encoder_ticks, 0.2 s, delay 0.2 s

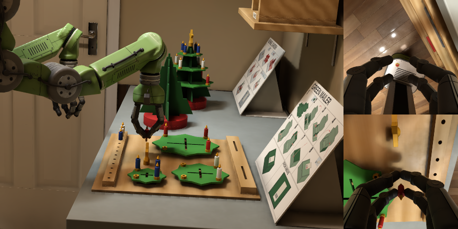R joints -7 5 56 50 123 144 -18, 554 -136 77, -1 0 -100, -85 53 1, 0, tips 18 -7 146, 18 6 146, -18 12 147, -18 -12 147. L joints 0 -30 77 65 122 145 -128, 440 201 63, -1 1 -100, 35 -94 -1, 26, tips 18 21 146, 18 -21 147, -18 -21 147, -18 21 147. Torso joints 687. Base. Camera -269 -1545 578, 52 81 -26, 85 -53 6
1966,2107,2683,2614,3448,3691,1845,0,18,-7,146,18,6,146,-18,12,147,-18,-12,147,2050,1704,2919,2788,3431,3701,591,26,18,21,146,18,-21,147,-18,-21,147,-18,21,147,687,0,0,2048

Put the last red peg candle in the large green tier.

2026,2221,2598,2558,3493,3628,1832,0,18,-5,145,18,3,144,-18,5,144,-18,-5,144,2050,1701,2921,2789,3430,3702,590,26,18,21,146,18,-21,147,-18,-21,147,-18,21,147,687,0,0,2048
